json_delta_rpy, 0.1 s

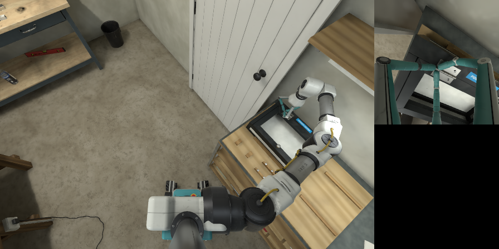R 579 -616 906, 0 0 -100, -80 -59 0, 7, tips 0 -9 167, 9 5 167, -9 5 168. Base. Camera 39 -12 1950, 40 1 -92, 1 -100 -1

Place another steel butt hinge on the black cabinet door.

{"arm": {"grip": 0.07, "thumb": {"thumb_x": 0.0, "thumb_y": -1.0, "thumb_z": 0.0}, "index": {"index_x": 1.2, "index_y": 0.6, "index_z": -0.1}, "middle": {"middle_x": -1.2, "middle_y": 0.6, "middle_z": -0.1}}}
